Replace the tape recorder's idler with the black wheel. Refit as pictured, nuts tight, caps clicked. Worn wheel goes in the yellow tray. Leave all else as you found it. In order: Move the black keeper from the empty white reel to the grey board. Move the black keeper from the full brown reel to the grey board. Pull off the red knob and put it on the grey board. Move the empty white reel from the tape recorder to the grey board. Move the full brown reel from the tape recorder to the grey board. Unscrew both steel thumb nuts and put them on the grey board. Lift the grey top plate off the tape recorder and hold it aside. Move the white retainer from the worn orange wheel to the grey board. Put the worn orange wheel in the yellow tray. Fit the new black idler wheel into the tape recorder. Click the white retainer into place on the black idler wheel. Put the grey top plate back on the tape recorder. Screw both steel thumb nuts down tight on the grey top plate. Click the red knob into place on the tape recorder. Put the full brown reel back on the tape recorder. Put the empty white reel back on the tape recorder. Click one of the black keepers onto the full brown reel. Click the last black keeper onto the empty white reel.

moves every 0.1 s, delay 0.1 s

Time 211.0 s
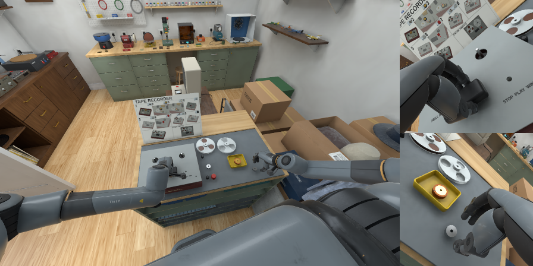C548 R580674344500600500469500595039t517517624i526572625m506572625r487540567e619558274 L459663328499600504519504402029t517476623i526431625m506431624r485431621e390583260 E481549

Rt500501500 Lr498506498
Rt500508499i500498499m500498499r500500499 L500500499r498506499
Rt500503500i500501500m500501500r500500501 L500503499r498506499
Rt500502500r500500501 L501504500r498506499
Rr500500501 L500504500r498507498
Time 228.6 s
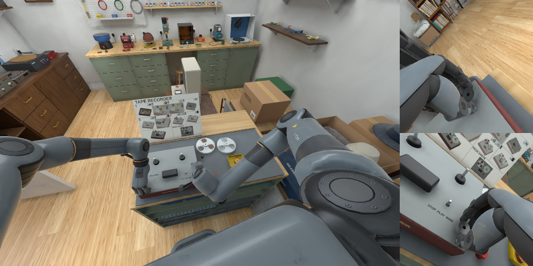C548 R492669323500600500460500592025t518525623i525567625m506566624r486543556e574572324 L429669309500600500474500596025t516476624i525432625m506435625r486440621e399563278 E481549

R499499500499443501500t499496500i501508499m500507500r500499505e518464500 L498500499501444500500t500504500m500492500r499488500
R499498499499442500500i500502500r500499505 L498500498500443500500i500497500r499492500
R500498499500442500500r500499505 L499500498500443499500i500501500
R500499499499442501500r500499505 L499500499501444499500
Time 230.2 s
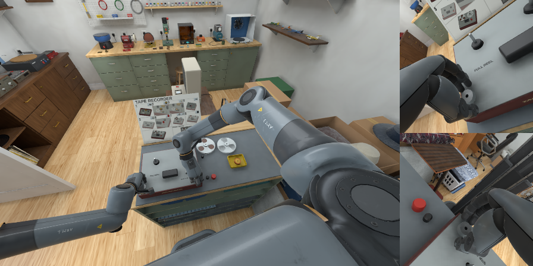C548 R492669323499600500565500424036t517521623i526573624m506573624r487541566e534562331 L427669309501600500554499416035t517479624i526427625m506427625r485427621e377574243 E481549

R500498501500466499500 L503499499500468502500
hold
hold
R501500500
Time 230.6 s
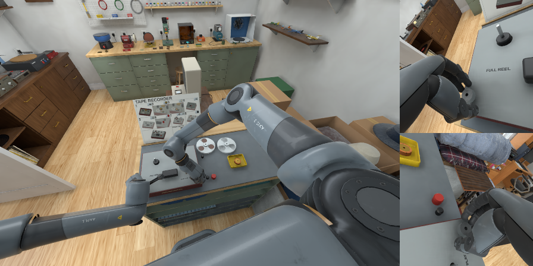C548 R492669323500600500584500446036t517521623i526573624m506573624r487541566e528560330 L428669309500600500576500435035t517479624i526427625m506427625r485427621e381580246 E481549

L501500500
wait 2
L500501500
hold
L501500500
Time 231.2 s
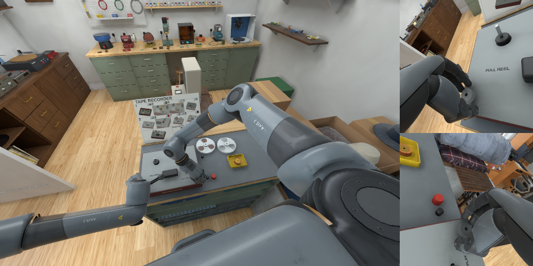C548 R492669323500600500584500446036t517521623i526573624m506573624r487541566e528561330 L428669309500600500575500434035t517479624i526427625m506427625r485427621e381580246 E481549

hold
hold
Rt500504500i500496500m500496500 Lt500495500i500505500m500506500r500505500
R500500499
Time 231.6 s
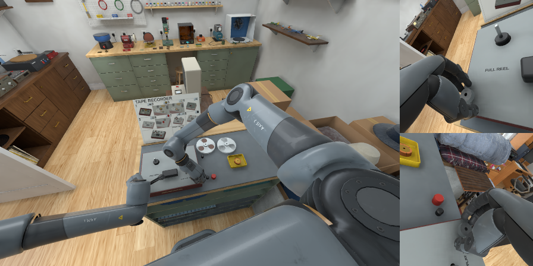C548 R492669323500600500584500446035t517521623i526572624m506572624r487541566e528561330 L428669309500600500575500434033t517478624i526428625m506428625r485428621e381580246 E481549

R499500499500501500500t500504500i500496500m500496500 L499500500500501500500t500495500i500505500r500505500
Rt500504500i500496500m500496500 L499500500500502500500t500495500i500505500m500506500r500505500
R500499500500502500500i500496500m500496500 Li500505500m500506500r500505500
R500499500t500503500i500496500m500496500 L500499500500501500500t500496500i500505500m500503500r500505500
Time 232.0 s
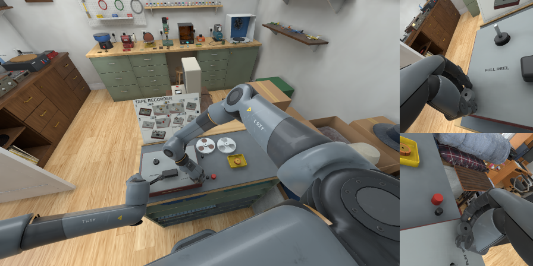C548 R492669323500600500583500445024t517526623i525567625m506566624r487541566e529561330 L428669309500600500574500433021t517472624i525435625m506435625r486435621e381580246 E481549

R500500500500501500500t500503500i500495500m500496500 L500499499500501500500t500495500i500505500m500500499r500505500e499496502
R500500499500505500500t500504500i500496500m500496500 L500500499500505500500t500496499i500502500m500503499r500506500
R500500499500523500500t500499500i500501500m500496500 L500500500500523500500t500493498i500503499m500505499
R500500500500541500500t500503499i500499499m500499499 L500500500500541500500i500504498e485474484
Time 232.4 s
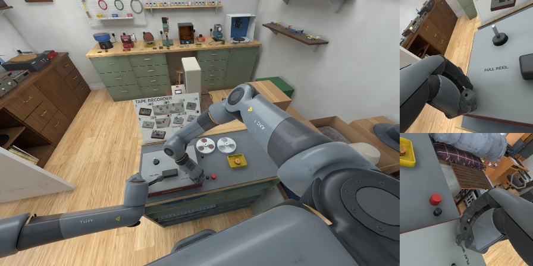C548 R492668323500600500574500432020t517527624i525564625m506563625r487541566e531562331 L428669309499600500563500422018t517471624i525436625m506436625r486441621e379576244 E481549

R501500500500551500500t501507498i500497499m500498499r500500498 L499500499500551500500t500492497m500504498
R501500501500555501500t501511497i500494498m500497498r500500497e543503502 L499500500500556499500t500491497e487468483
R501501501500556501500t501509498 L499500500500557499500t500490497i500504499
R501500500500556500500t502509498i500494499m500497499r500500497 L499500500500557500500m500503499
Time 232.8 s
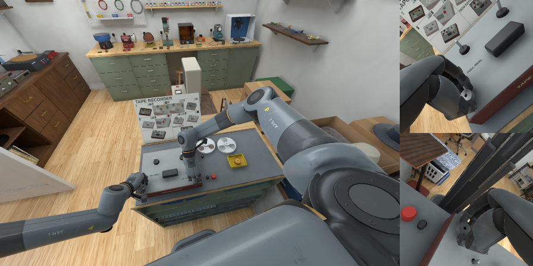C548 R492669323501600500502500400018t516529623i525564624m506562624r487541564e549564332 L428669309499600500486500401018t517471623i525437624m506437624r486442621e374564238 E481549

R501500500500557500500r500500497 L499500500500557500500
R501500500500557501500 L499500501499556499500
R502500499500556501500t503509498m500497499r500500497 L499500501499557499500e507498523
R501500499500556501500 L499500501499557500500
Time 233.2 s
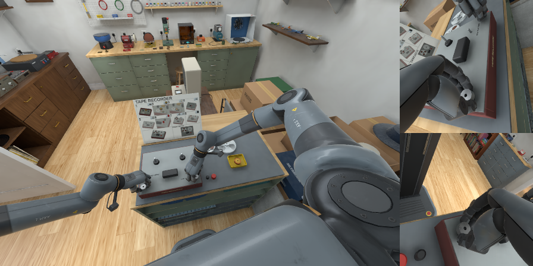C548 R492669323501600500425500434018t516529623i525564625m506562624r487541561e570563328 L428669309500600501416500446017t517471623i525437624m506436625r486442621e375560244 E481549

R501500499500556501500 L499500502499556500500
R501500498500557501500r500501498 L500500502499556500500
R500500498501557501500 L501500502499557500500
R500500498501556500500 L501500502499557500500
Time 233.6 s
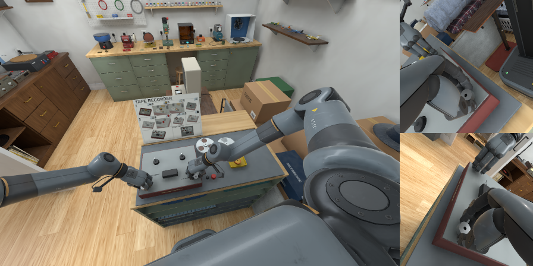C548 R492669323500600499401500514017t516529623i525564625m506561624r487542558e578559325 L427670309500600501404500528017t518471623i525437624m506436625r486442621e383563260 E481549

R500500498500556500500r500501498 L501500502500557500500
R500500498500556500500 L502500502500557500500
R500500498501556500500 L502500502499557501500
R500500498501556499500e479538500 L503500501499556501500
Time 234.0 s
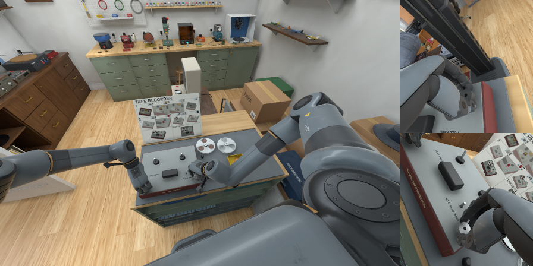C548 R492669323499600499446500584017t516529623i525564625m506561624r486542556e576568325 L428670309501600501459500591017t518471623i525437624m506436625r486442621e396564275 E481549

R499500498501556499500e472540499 L503500501500556500500
R499500498501552499500e472538496 L503500501500553500500
R499500498501532499500 L503499500500533501500
R499500498501511499500 L503500500500512501500
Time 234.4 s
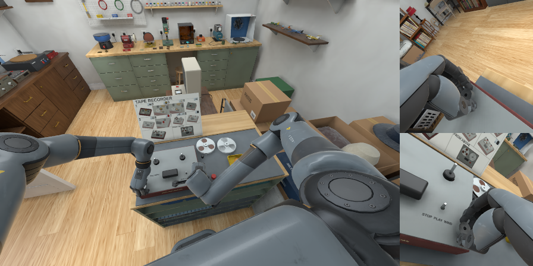C548 R492669323499600500513501599017t516529623i525564625m506561624r486543556e567582323 L428670309501600501528499596017t518470623i525436624m506436625r486442621e405560283 E481549

hold
hold
Rt502507499i500495499m500498500 Lt499493498i500504499m500503499
R499500499500499500500t501502500i500498500m500499500 L502500500500499499500t500498500i500501500m500501500
R499500499500498500500t500499500i500501500m500501500 Lt500501500i500499500m500499500r500499500
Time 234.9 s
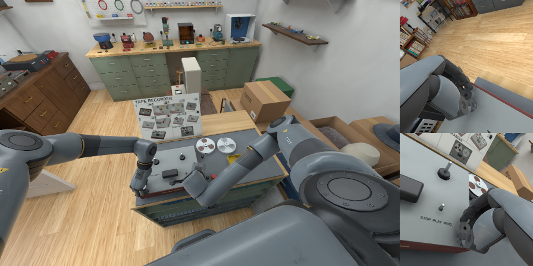C548 R492669323500600500514500599018t516529623i525564625m506562624r486543556e566583323 L428670309500600500530500596018t518470623i525436625m506436625r486442621e406560283 E481549

R500500499500495500500t500498500 L502500500500495500500t500501500i500499500m500499500r500498500
R500500500500477500500t500498500i500502500m500502500 L502500500500476500500t500502500i500498500m500498500r500497500
R499500500499457500500t500497500i500502500m500502500e520468506 L501500500500456500500t500502500i500498500m500497500r500497500
R500500500499446500500t500494500i501506500m500507500r500499502 L500500499500447500500t500506500i501495500m500494500r499493500e475507480
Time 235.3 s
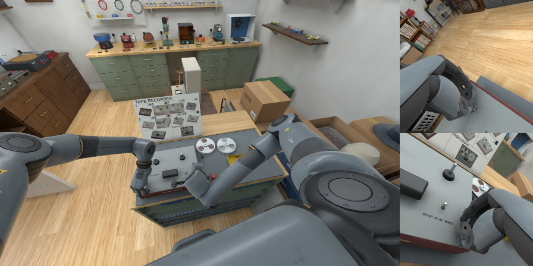C548 R491669323500600500489500599022t516527623i525567625m506564624r486543556e570576325 L428670309500600500504500600022t518472623i525433625m506434625r486440621e401563280 E481549

R500499500500444501500m500509500r500499505 L499500499501445500500t499506500i501493500m500494500r499488500
R501499500500444501500r500497506e519465499 L499500500501444500500i501495500
R501500499499443500500t501498500r500498506 L499500499501444499500
R501499500499443500500m500501500r500499505 L499500499501444499500
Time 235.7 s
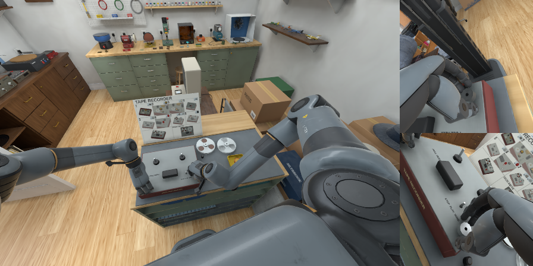C548 R491669323500600500418499558034t516522623i526572625m506572624r487540561e577561325 L428670309499600500428499569034t517478623i526427625m506428625r485428621e388564268 E481549

R501499501499443500500r500500504 L499500499501444499500
R502500501499443500500 L500500499501444499500t500501500
R502500501499444500500 L500500499501443500500e478493460
R501500502499444500500 L500499499501443500500
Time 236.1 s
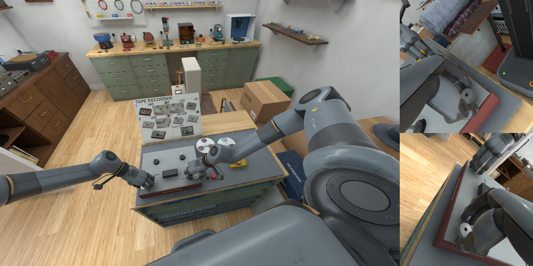C548 R492669323500600500403500475035t517521623i526572625m506573624r487540566e577561326 L428670309499600500400499491035t517479623i526427625m506428625r485427621e378562250 E481549

R500500502499443500500 L500499499501444499500
R499500501500443500500r500500501 L501500499501444499500
R498499501500444499500 L501500499501444500500
R498499501500444499500 L501500499501444501500
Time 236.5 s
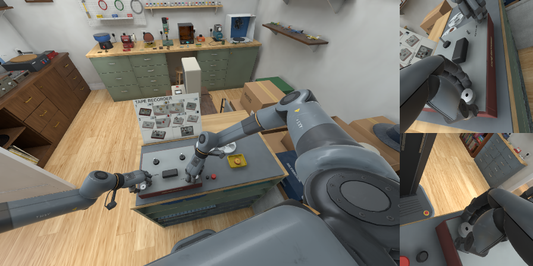C548 R492669323499600500456500410035t517521623i526572625m506573624r487540566e560564331 L428669309500600500443500418035t517479623i526427625m506428625r485427621e374561240 E481549

R499499501500444499500 L502499499501444501500
R499500501500443499500 L502499499501444501500e506524506
R499500500500443499500 L502499499501444501500
R498500500500444499500 L502500500500444501500e515534519
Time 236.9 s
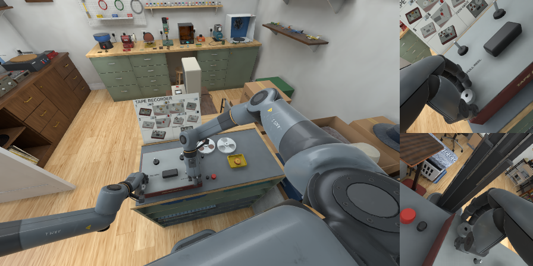C548 R492669323500600500539500408035t517521623i526572625m506573624r487540567e539564332 L427669309501600500525500403035t517479623i526427625m506428625r485427621e376570241 E481549

R499500500501448499500 L502500499500448501500
R499499500501467499500 L503499499500468502500
R500499500500488499500 L502499499500489502500
hold
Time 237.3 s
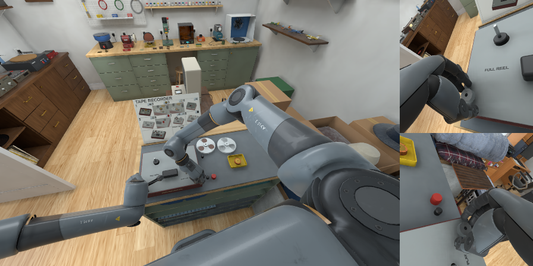C548 R492669323500600500585500447035t517521623i526572625m506573624r487540567e529561330 L428669309500600500576500435035t517479623i526427625m506428625r485427621e381580246 E481549

hold
hold
R499500500
Rt500504500i499493499m500495500 Lt500496501i499506500m500506500r500505500
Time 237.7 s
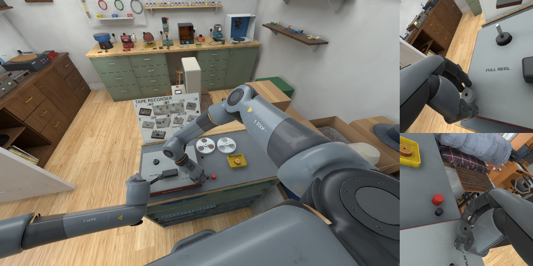C548 R492669323501600500585499447035t517521623i526572625m506573624r487540567e529561330 L428669309500600500576500435035t517479623i526427625m506428625r485427621e381580246 E481549

R500500500500501500500 L501500500500501500500t500496501
Rt500504500i499493499 Lt500495500m500506500r500505500
R500500500500502500500t500503500i500495500m500495500 L500499500500502500500t500494500i499506500m500506500r500505500e499496502
Rt500503500i500496500 Lt500494500i499506500m500506500r500505500
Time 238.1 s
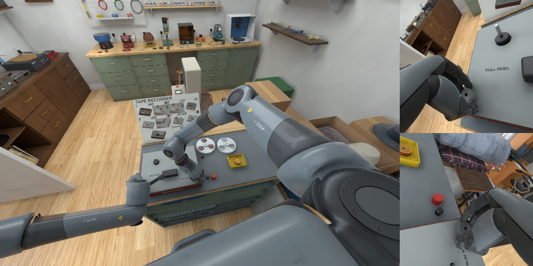C548 R492669323501600500584499446025t517525623i525565624m506568624r487540567e529562330 L428669309499600500575500434025t517475624i525433625m506434625r486432621e381579247 E481549

R500500500500501501500t500503500i500501500m500495500 L500500500500501500500t500495500i499506500m500506500r500505500
R500500500500501501500t500503500m500495500 L500500499500501500500t500494499i500500499m500501499r500505500
R500500499500501500500t500504500m500500501 L500500499500502500500t500495498i500504498m500503498r501507500
R500500500500513500500t500499500m500499500 L500500499500513500500t500492498i499506498m500504498
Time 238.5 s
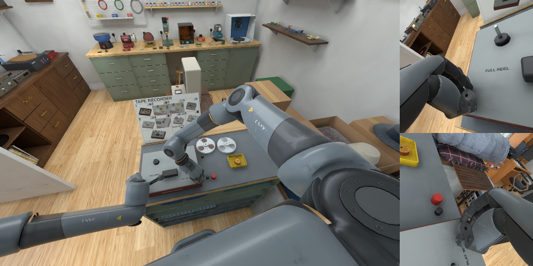C548 R492669323500600500583500444021t517528623i525566624m506564625r487540567e530562330 L428669309499600500574501432019t517471624i525435625m506436626r486439621e380579246 E481549

R500500500500533500500t500503499i500498500m500498499r500501499 L500500500500533500500t500490497i499510498m500506498
R501500500500548500500t500507498i500495499m500496498r500500497e531506503 L500500500500547500500i499508498e485469485
R501500500500554500500m500496498 L500500500500554500500t501489497
R501500500500556500500t501508498r500500497 L499500500499557499500
